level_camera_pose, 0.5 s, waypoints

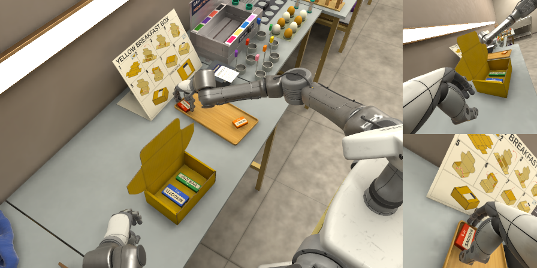R -70 1139 1072, 0 100 0, -67 0 74, 69, tips 12 9 134, 25 93 136, 7 94 135, -11 43 71. L -193 1032 448, 21 94 26, 15 24 -96, 30, tips 15 -27 134, 25 -73 135, 6 -74 135, -11 -44 71. Base. Camera 1969, 0 78 62, 100 0 0
R483785518500600500433500574069t500500500i500500500m500500500r500500500 L452758362521594526515524404030t500500500i500500500m500500500r500500500 B500500500

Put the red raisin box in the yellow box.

R484785517500600500433500574068t499500500m500498500r500501499
